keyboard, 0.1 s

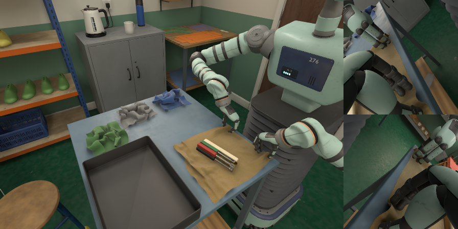R 253 564 636, 1 100 -1, 55 -1 -84, 28, tips 12 6 104, 17 46 105, 4 45 105. L 344 564 507, -1 100 2, 62 2 -78, 25, tips 12 -7 104, 18 -44 106, 3 -45 105. Base. Camera 576, -1 60 80, 100 1 0

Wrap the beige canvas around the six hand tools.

R> x6 index 0 -2 0 middle 0 -2 0 L> x6 index 0 2 0 middle 0 2 0
